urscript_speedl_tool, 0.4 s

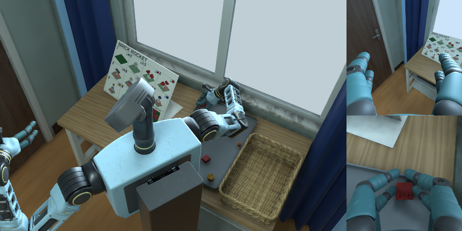R 151 1429 1290, -59 79 20, 32 0 95, 6, tips 19 -14 129, 19 8 127, -19 22 131, -19 -22 131. L -530 955 744, -10 27 96, 99 6 9, 112, tips 19 66 131, 19 -66 131, -19 -66 131, -19 66 131. Base. Camera 1467, 0 76 64, 100 0 0

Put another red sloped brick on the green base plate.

speedl(in_tool([0.021, -0.002, -0.024, 0.00, 0.00, 0.00]), a=5) # right
rq_move(205) # right
set_thumb([0.000, 0.000, 0.000]) # right
set_index([0.000, 0.000, 0.000]) # right
set_middle([0.000, -0.003, 0.000]) # right
set_ring([0.000, 0.003, 0.000]) # right
speedl(in_tool([0.000, 0.000, 0.000, 0.00, 0.00, 0.00]), a=5) # left
rq_move(0) # left
set_thumb([0.000, 0.000, 0.000]) # left
set_index([0.000, 0.000, 0.000]) # left
set_middle([0.000, 0.000, 0.000]) # left
set_ring([0.000, 0.000, 0.000]) # left
set_base([0.000, 0.000, 0.000])
